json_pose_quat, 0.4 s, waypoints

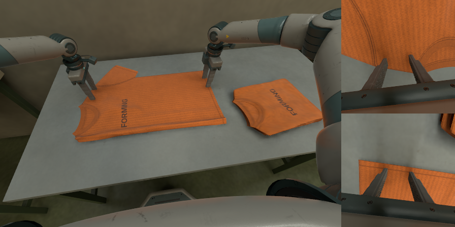R 708 -291 827, 0 0 -100, -100 -2 0, 59. L 701 316 827, 0 0 -100, -100 -2 0, 60. Base. Head -8 55. Camera 129 -10 1394, 56 -8 -82, -14 -99 0
{"right": {"position": [0.708, -0.291, 0.827], "rotation": [0.001, 0.713, -0.701, 0.000], "gripper": 0.059}, "left": {"position": [0.701, 0.316, 0.827], "rotation": [0.002, -0.714, 0.700, 0.000], "gripper": 0.060}, "base": [0.000, 0.000, 0.000], "head": [-0.139, 0.962]}

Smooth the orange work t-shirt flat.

{"right": {"position": [0.709, -0.291, 0.814], "rotation": [0.000, 0.713, -0.701, 0.001]}, "left": {"position": [0.702, 0.315, 0.814], "rotation": [0.001, -0.714, 0.700, 0.001]}}
